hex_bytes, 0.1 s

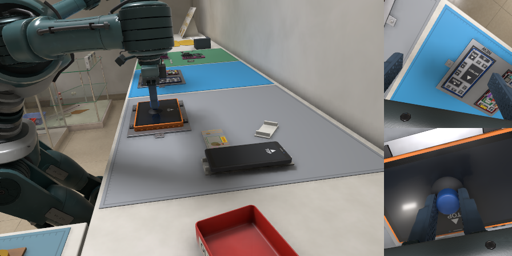R -131 277 794, 0 100 1, -13 -1 99, 27. L -216 100 1067, 0 100 0, -46 0 89, 110. Base. Camera 1179, -2 42 91, 100 6 0

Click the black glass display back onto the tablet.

8007FF820800800800DB3800800800800800800000800800800
